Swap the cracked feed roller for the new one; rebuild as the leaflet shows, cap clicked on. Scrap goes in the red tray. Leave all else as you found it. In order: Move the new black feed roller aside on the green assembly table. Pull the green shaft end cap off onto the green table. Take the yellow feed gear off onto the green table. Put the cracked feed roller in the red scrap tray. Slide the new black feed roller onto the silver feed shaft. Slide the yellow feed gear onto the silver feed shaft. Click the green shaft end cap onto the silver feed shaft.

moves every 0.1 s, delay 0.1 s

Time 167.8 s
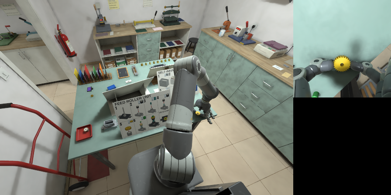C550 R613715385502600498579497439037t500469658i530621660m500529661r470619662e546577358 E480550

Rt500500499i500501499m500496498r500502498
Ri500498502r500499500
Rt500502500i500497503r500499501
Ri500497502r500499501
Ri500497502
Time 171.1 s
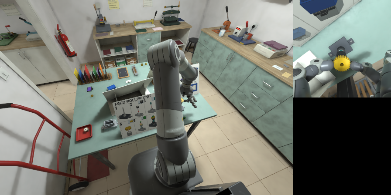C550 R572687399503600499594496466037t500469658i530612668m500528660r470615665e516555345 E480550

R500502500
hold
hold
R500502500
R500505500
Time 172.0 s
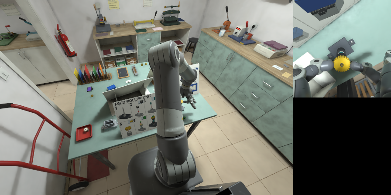C550 R572690399503600499594496466037t500469658i530612668m500528660r470615665e516557346 E480550

R500500500t500503499m500497500
hold
Rt500502499i500502498m500498500
Rt500501500i500501499m500499500
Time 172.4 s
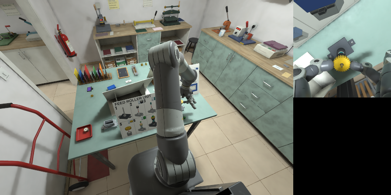C550 R572690399503600499594496466036t500469658i530612668m500529660r470615665e516557347 E480550

Rt500499500i500501500m500501499
Rt500497500m500502499
Rt500496500m500503499
Rt500495501i500501499m500504500
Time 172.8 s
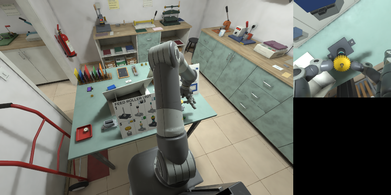C550 R572690399503600499594496466040t500467658i530611668m500530660r470615665e516557347 E480550

Rt500497500i500503498r500503498
Ri500508494r500506495
R500499500i500510492r500506494
R500492500i500509493r500505496
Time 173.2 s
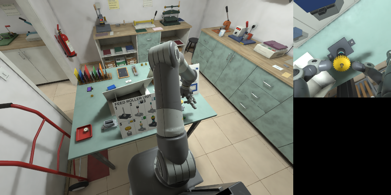C550 R572690399503600499594496466046t500464658i530616664m500533660r470617664e516557347 E480550

R500483498t500503500i500507494m500496500r500507494
R505477485502500499500t500510500m500490500
R510477472505500497500t500501500i500500499m500497499r500504496
R513490464507500496500t500504500i500501499m500498500r500502498
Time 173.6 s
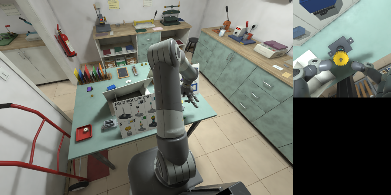C550 R573684396504600500594496466040t500466658i530624658m500530660r470623659e516552342 E480550

R513508463507500495500t500504500m500496500
R510529471507500495500t500504500m500496501
R507540480507501495500t500504500
R505533486505501496500t500500499m500499500
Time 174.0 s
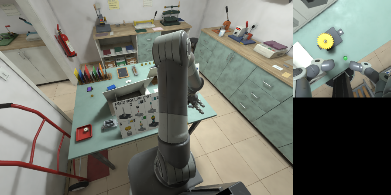C550 R579689381512599512594493465030t500472658i530625657m500525660r470624657e524544335 E480550

R503520492504500498500t500501499i500495504m500497499r500495504e519502503
R501514495503500498500t500499500i500499500m500499500r500500499
R501515495502500498500t500501500i500497503m500496499r500497502
R502515495503500499500t500502500i500503498m500501500r500503497
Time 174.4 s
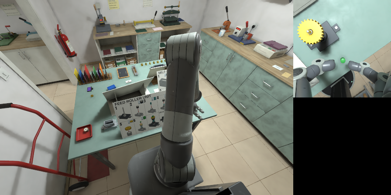C550 R580699378516597518593491465028t500472658i530622659m500523660r470622659e532546336 E480550

R502514494503501499500
R502511494
R500509496501500499500
R500508497502500499500
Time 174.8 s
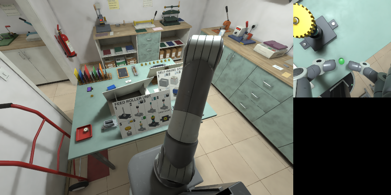C550 R581705375517596520593491464027t500474658i530624658m500524660r470624657e549546332 E480550

R502507498
R502503500502500500500
hold
hold
